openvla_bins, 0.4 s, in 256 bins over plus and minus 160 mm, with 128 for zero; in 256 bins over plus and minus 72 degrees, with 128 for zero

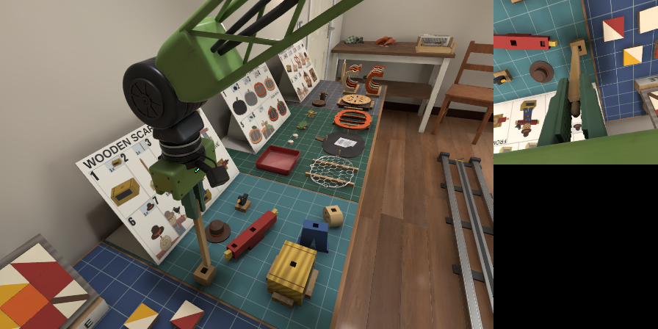R -94 95 497, 5 83 56, -45 52 -73, 12. Camera 555, -5 -83 -56

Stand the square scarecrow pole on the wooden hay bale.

188 115 117 128 128 128 0
